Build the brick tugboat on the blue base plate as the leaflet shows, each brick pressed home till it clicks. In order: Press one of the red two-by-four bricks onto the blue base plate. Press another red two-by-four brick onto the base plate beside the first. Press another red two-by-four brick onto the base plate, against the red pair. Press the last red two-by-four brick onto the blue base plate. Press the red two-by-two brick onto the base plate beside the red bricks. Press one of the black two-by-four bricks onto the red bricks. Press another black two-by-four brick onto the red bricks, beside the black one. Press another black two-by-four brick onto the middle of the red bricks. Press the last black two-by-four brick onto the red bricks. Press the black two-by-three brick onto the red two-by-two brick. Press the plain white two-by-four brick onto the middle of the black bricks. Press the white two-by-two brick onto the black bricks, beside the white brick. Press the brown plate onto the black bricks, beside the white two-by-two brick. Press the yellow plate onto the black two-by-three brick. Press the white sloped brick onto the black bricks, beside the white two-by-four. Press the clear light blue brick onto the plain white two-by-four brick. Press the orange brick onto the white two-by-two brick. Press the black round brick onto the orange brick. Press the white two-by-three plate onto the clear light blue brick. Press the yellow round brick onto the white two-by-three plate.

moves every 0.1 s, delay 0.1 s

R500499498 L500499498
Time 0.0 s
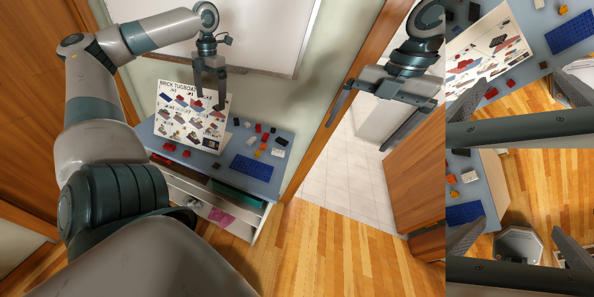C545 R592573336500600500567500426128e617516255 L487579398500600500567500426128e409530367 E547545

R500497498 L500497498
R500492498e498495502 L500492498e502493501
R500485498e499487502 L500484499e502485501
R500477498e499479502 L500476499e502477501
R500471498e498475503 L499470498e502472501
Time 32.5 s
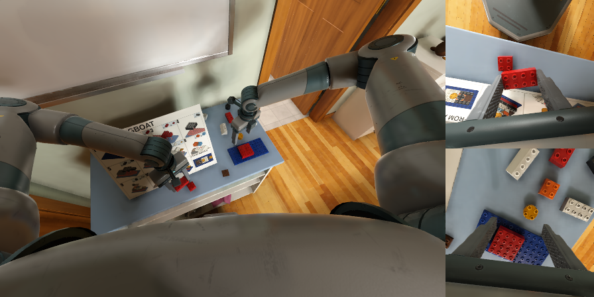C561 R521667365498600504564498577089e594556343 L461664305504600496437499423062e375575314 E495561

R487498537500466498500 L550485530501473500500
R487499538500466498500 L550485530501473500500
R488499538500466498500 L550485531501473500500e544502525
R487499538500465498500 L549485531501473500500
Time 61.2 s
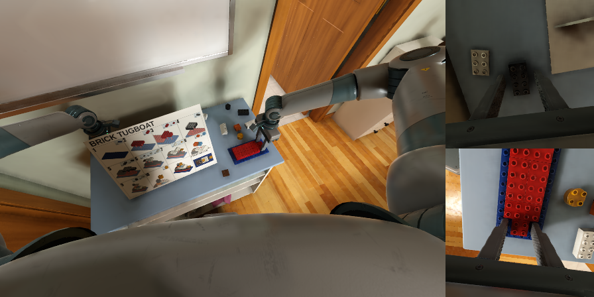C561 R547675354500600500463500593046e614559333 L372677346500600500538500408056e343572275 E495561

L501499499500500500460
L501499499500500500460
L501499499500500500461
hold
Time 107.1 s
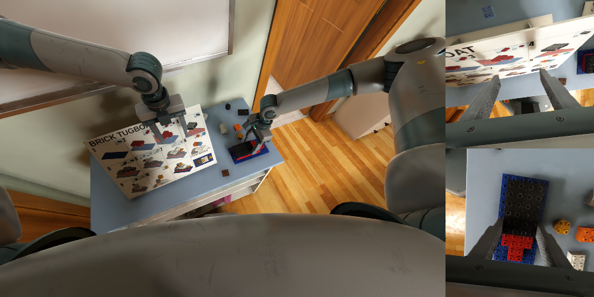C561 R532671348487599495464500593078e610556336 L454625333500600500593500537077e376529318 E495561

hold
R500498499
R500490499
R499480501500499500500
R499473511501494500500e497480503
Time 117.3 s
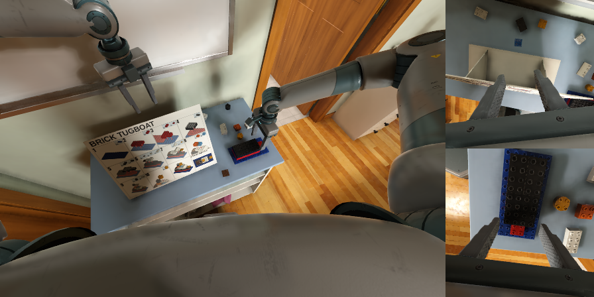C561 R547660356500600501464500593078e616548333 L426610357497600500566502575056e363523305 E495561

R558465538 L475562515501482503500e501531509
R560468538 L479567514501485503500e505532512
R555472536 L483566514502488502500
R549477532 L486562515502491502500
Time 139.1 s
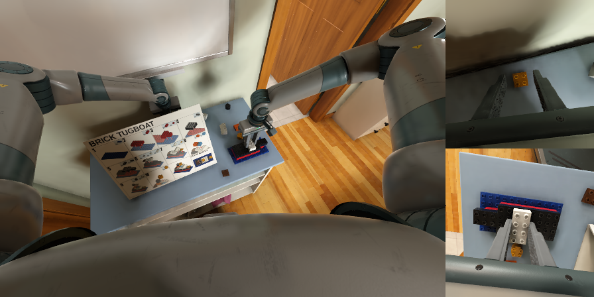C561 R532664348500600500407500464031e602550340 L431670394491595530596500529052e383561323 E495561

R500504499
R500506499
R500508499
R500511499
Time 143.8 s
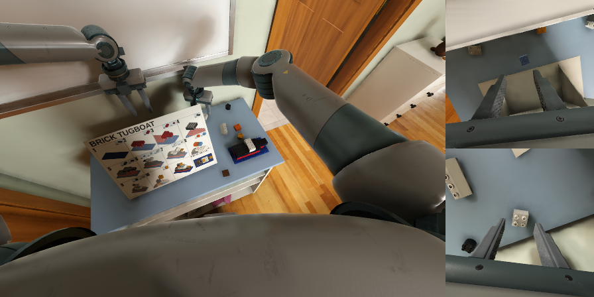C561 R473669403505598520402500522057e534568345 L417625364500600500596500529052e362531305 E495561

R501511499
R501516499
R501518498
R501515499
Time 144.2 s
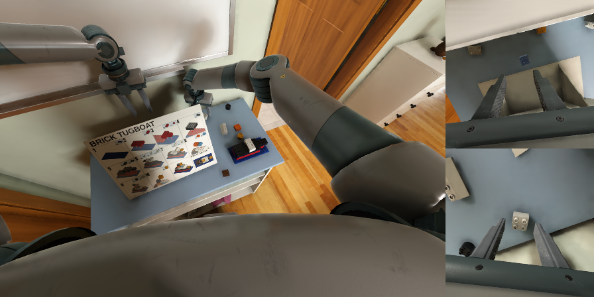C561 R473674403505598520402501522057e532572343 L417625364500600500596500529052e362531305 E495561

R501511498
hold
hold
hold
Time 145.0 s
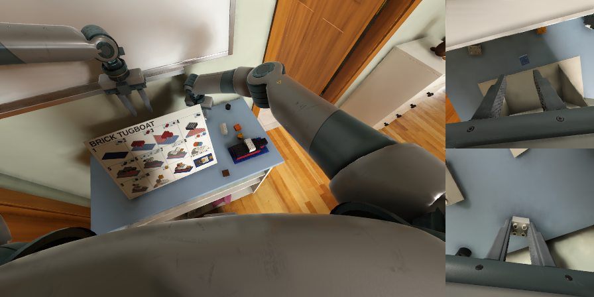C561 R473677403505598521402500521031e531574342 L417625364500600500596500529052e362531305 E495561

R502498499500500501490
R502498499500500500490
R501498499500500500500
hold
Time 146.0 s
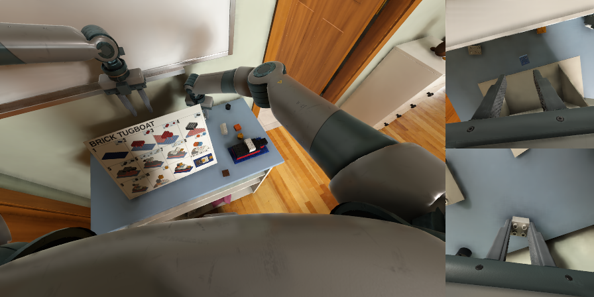C561 R473677402505598520402500522031e532573343 L417625364500600500596500529052e362531305 E495561

R516473487500507501500e524474512
R528473476498512502500
R540475467498517503500
R547477461497521504500
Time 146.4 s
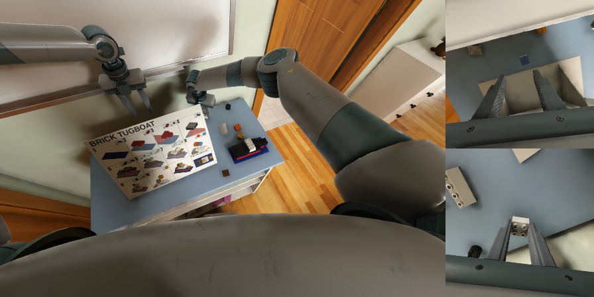C561 R481668396505598520406498533031e545563347 L417625364500600500596500529052e362531305 E495561

R550480456497523503500
R549483454497524502500e552479503
R545488451497525500500e540482501
R541492448498526499500
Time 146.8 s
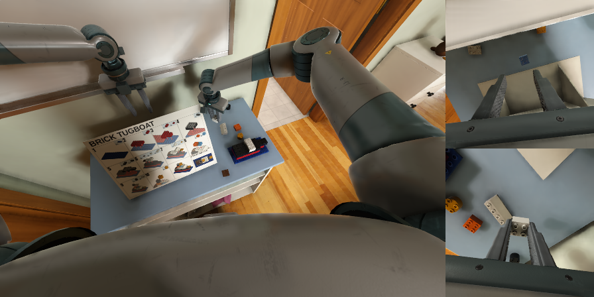C561 R496662381506599516418496558031e564554349 L417625364500600500596500529052e361531305 E495561

R538495446498526498500
R537495445498525497500
R539493446499524497500
R541490448499524497500
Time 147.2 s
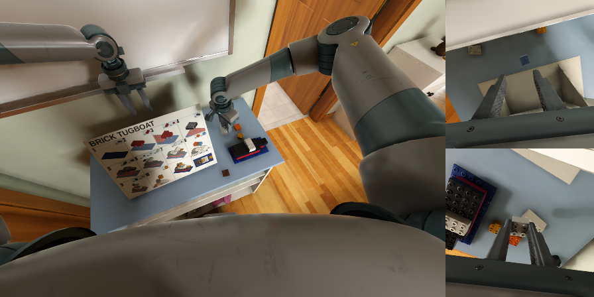C561 R507660365512599512436498577031e575551348 L417625364500600500596500529052e361531305 E495561

R540489452500522497500
R537491458500519497500e525496495
R529497467500514497500e518499496
R521502476500510498500e512503497
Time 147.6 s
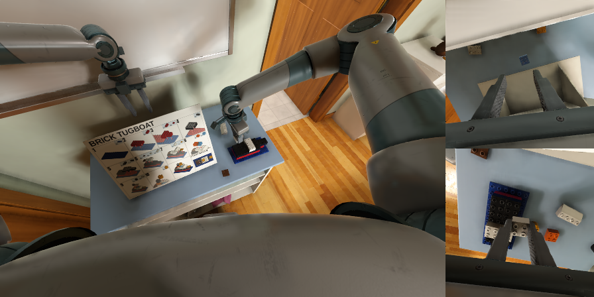C561 R520657350517598509457499590031e584550347 L416625364500600500596500529052e361531305 E495561

R512504486e505503499
hold
R502500498
hold
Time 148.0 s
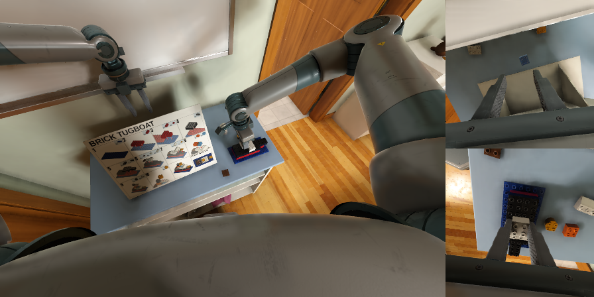C561 R524657345519598508463500593031e585549346 L416624364500600500596500529052e361530305 E495561

L501498499
hold
hold
hold
R500500499
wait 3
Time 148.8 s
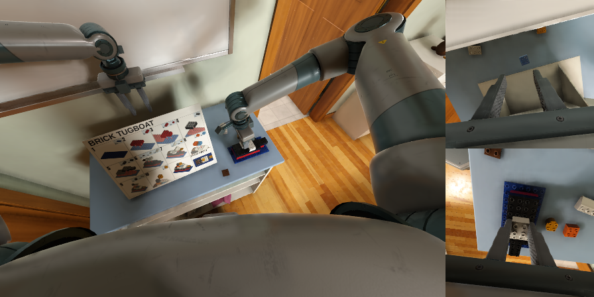C561 R524657345519598508463500593031e585550346 L416624365500600500596500529052e361530305 E495561

R501504500500501500500
R501509500
R501513500
R501512500
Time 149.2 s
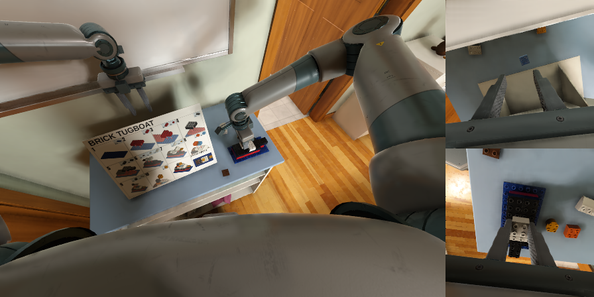C561 R524660346520598508464500593031e585552346 L416624365500600500596500529052e361530305 E495561

R502510500
R502507500
R502506500
R502506499
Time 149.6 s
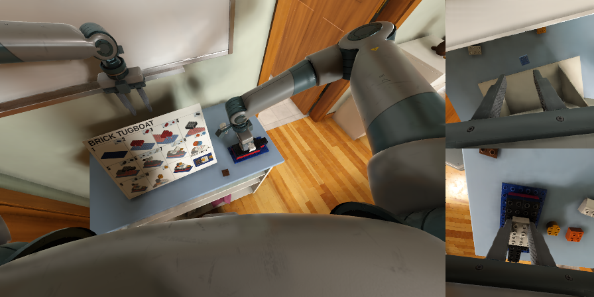C561 R524663346520598508464500593031e584554346 L416624365500600500596500529052e361530305 E495561

R502507499
R501508499
R502511499
R502514500
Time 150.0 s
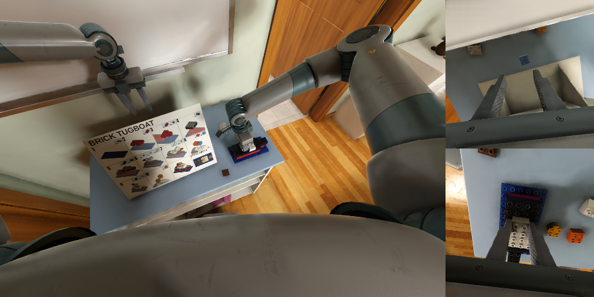C561 R525665346520598508464500593031e584555347 L416624365500600500596500529052e361530305 E495561

R502513500
hold
hold
R502507499 L504508501500504500500
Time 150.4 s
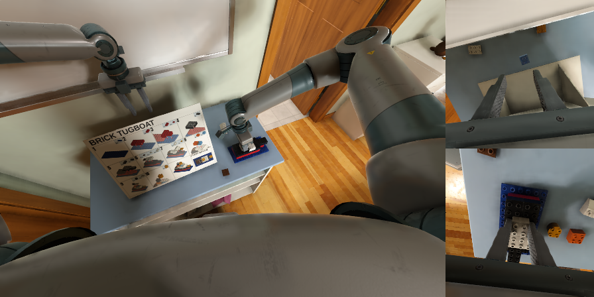C561 R525665347520598508464500593031e584556347 L416624365500600500596500529052e362531307 E495561

R501502499 L507516500501508500504
R501500499 L512529498501514500500
R501500499499500501515 L516539498501519500500
L518546502502523500500e515525518
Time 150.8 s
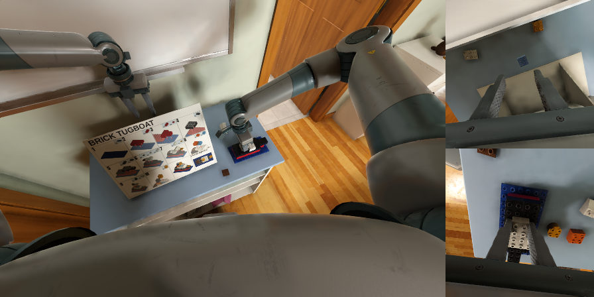C561 R525665346519598507464500593046e584555346 L420635364500600501599500512056e363535308 E495561

R501499499 L518550509503524500500e518526520
R500491498500500500500 L516547518504521500500
R499482497 L513542526506517501500
R493477490500501502500 L511534533508510501500
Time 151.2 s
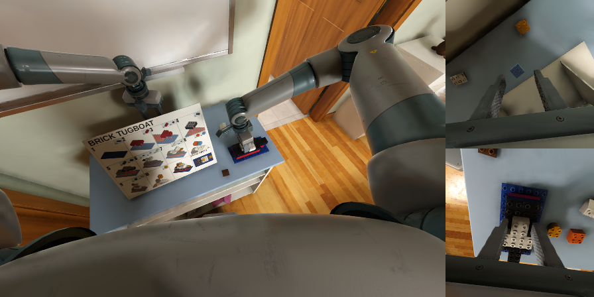C561 R524663346519598507464500593046e585554346 L425649370501600504599500490056e369544314 E495561

R486477481499502504511e498489501 L509528536509504502500
R477489467498504506500e493500502 L508522536510498501500
R470501459498505508500e487513502 L507518533511493501500
R465513453497506509500e484524502 L506515529511489500500
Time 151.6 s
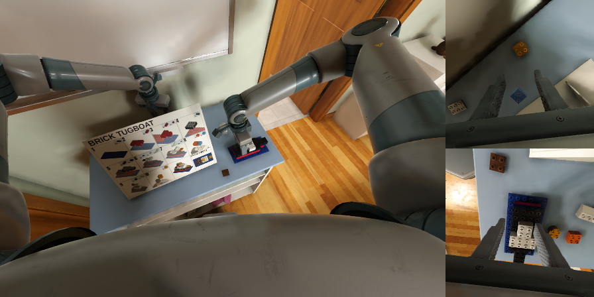C561 R516658335512599505468499595057e583553347 L428659383499599516599503490056e376551319 E495561

R465518452497506509500e483530501 L506513526510486500500
R468519456497505509500e484532499 L507513523510485499500
R473519463497504508500e486532497 L507514520510485498500
R480517473498503506500 L506515516509488498500
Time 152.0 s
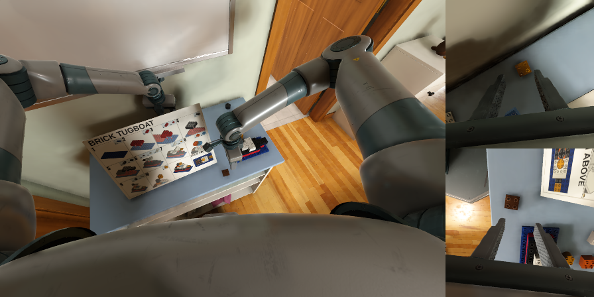C561 R505665321503600501474500597057e577563347 L430665392496596527600502508056e380555322 E495561

R487515481498502504500 L505515511506491498500
R493510490 L503510506504495499500
L501505502
L500501500501499500500
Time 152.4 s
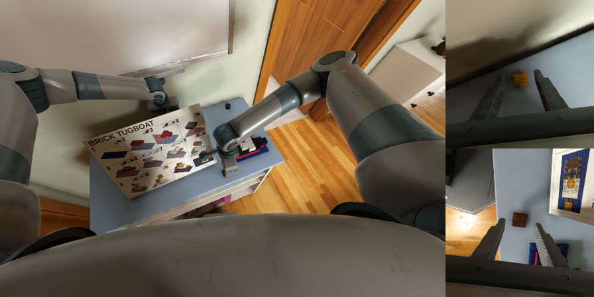C561 R502669317500600500475500597057e575569346 L431668394496595531599500514056e382560322 E495561

L500499499
R501499498
R501500498
R501505499
R501512499
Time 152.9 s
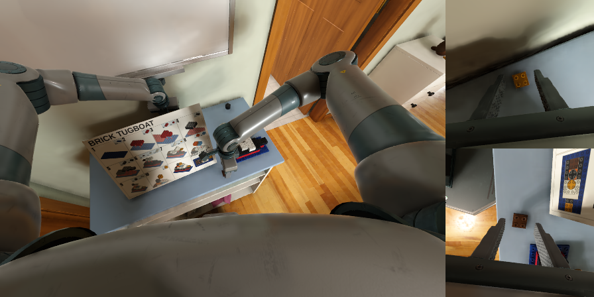C561 R502669317500600500475500597057e575569346 L431668394496595531599500515056e382560322 E495561

R501517499
R501518499
R501515500
R501511499
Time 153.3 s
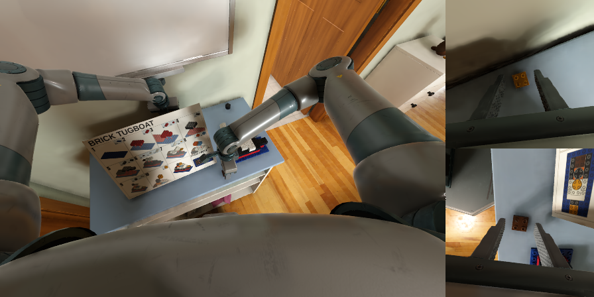C561 R503675317500600499475501597057e575574345 L431668394496595531599500515056e382560322 E495561

R501506499
hold
hold
hold
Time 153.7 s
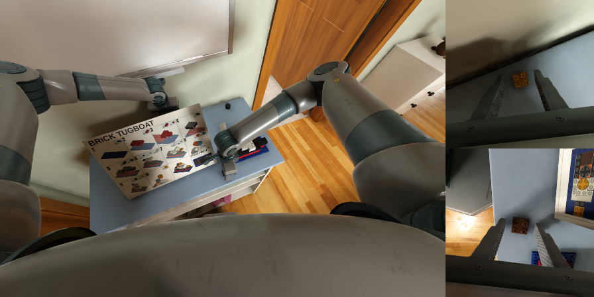C561 R503677317500600500475500597057e575575344 L431668394496595531599500515056e382560322 E495561

R500500499501500500460
R500499499501500500460
R500499499500500500460
R501499499500500500469
hold
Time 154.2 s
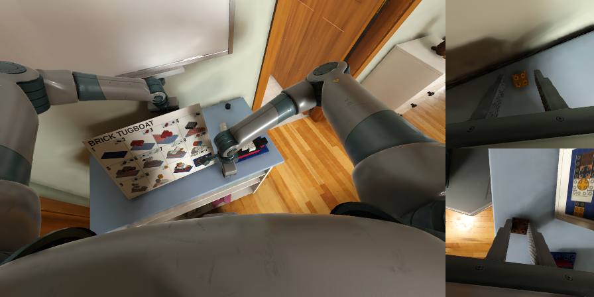C561 R503677317500600500475500597031e575575344 L431668394496595531599500515056e382560322 E495561

hold
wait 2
R501491500
R502481503
R506471511500499500500
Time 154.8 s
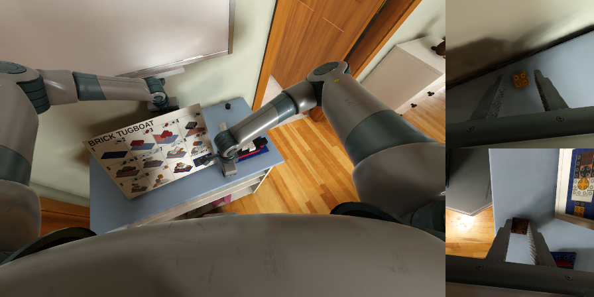C561 R503676317500600500475500597031e575573345 L431668394496595531599500515056e382560322 E495561

R512466521500497500500
R520465535500495500500
R526466545500494500500e535458499
R527472547500494500500e533462497
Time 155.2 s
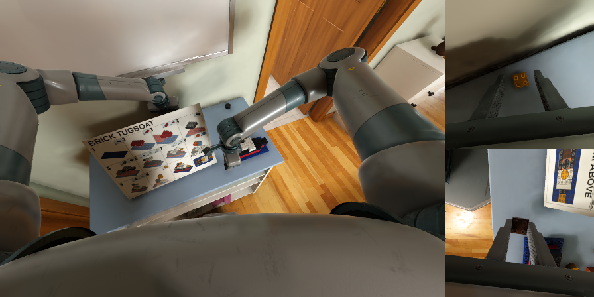C561 R507665326500600500471500596031e584561345 L431668394496595531599500515056e382560322 E495561

R525479543500494500500e527469496
R519488533500495500500
R514496524
R508500513500498500500
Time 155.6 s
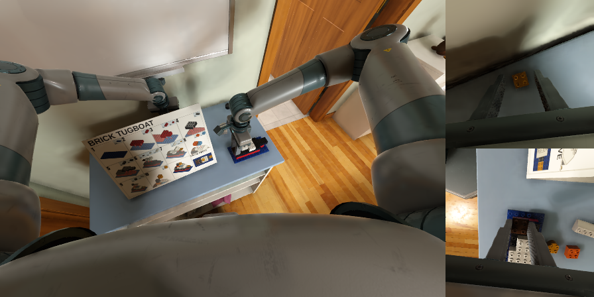C561 R515658340500600500465500594031e592552344 L431668394495595531599500515056e381560322 E495561

R504501505501499500500
hold
R500499499
R500499499
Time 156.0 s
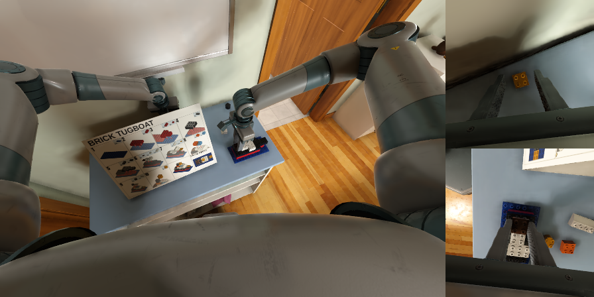C561 R517658343500600500464500593031e593552344 L431668394496595531599500515056e381560322 E495561

hold
hold
R501504500
R501509500499500500500
R501512500
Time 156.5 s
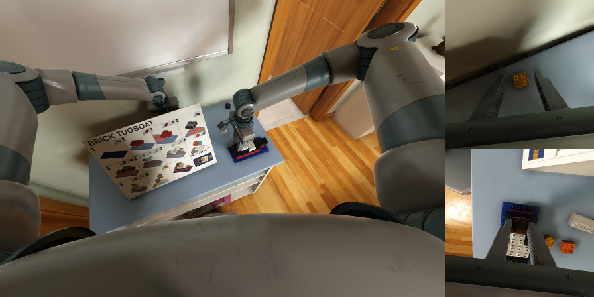C561 R517659343500600500464500593031e593553344 L431668394496595531599500515056e381560322 E495561

R501512499
R501510499
R502508499
R502506500
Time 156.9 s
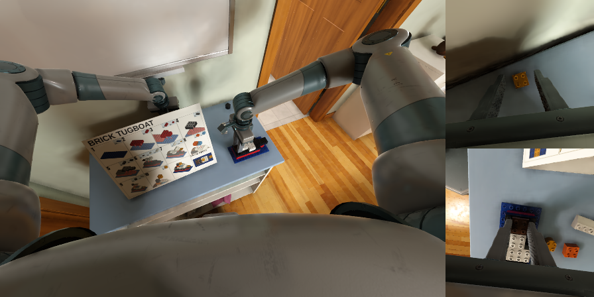C561 R517663343500600499464501593031e592556344 L431668394496595531599500515056e381560322 E495561

R501505500
R501507499
R500509499
R501511499
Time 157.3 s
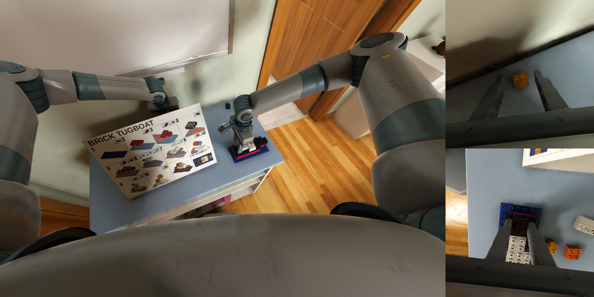C561 R517665343500600500464500593031e592558344 L431668394496595531599500515056e381560322 E495561

R501513499
R501512499
hold
hold
